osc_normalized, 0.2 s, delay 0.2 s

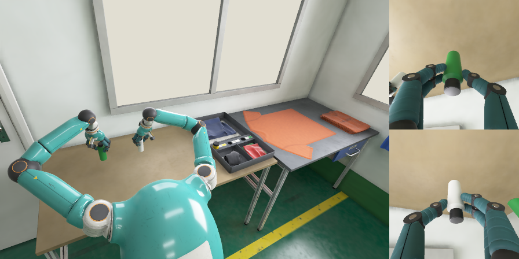R 527 -61 979, 34 14 -93, -34 94 1, 24, tips 0 -19 145, 12 20 146, -12 22 146. L 532 156 995, 23 -12 -97, 47 88 0, 28, tips 0 22 145, 12 -22 146, -12 -24 146. Base. Camera -434 202 1727, 70 -46 -55, -50 -86 8

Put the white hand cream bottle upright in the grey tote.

[0.000, 0.000, 0.000, 0.000, 0.000, 0.000, 0.86, 0.000, 0.000, 0.000, 0.000, 0.000, 0.000, 0.000, 0.000, 0.000, 0.000, 0.000, 0.000, 0.000, 0.000, 0.000, 0.78, 0.000, 0.000, 0.000, 0.000, 0.000, 0.000, 0.000, 0.000, 0.000, -0.017, -0.143, 0.000]
